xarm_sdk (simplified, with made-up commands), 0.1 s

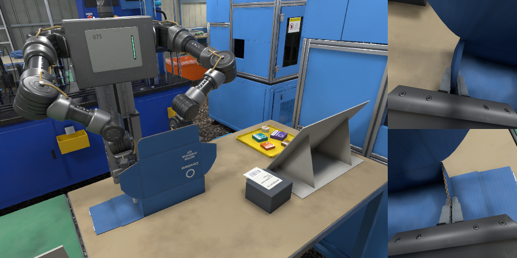R 549 -89 29, 52 3 -85, 5 -100 0, 2. L 544 145 39, 47 2 -88, 6 -100 1, 9. Base. Camera 1286 -211 633, -81 39 -43, 45 89 -4
right.set_servo_cartesian([549.4, -88.8, 28.7, -179.9, -31.5, 3.0])
right.set_gripper_position(19)
left.set_servo_cartesian([543.7, 145.2, 38.8, 179.7, -28.0, 3.3])
left.set_gripper_position(73)
base.move(0.0, 0.0, 0.0)

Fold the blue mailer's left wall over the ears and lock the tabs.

right.set_servo_cartesian([549.3, -88.6, 20.1, -179.9, -32.4, 3.3])
right.set_gripper_position(0)
left.set_servo_cartesian([545.7, 147.5, 30.6, 179.9, -27.8, 3.5])
left.set_gripper_position(67)
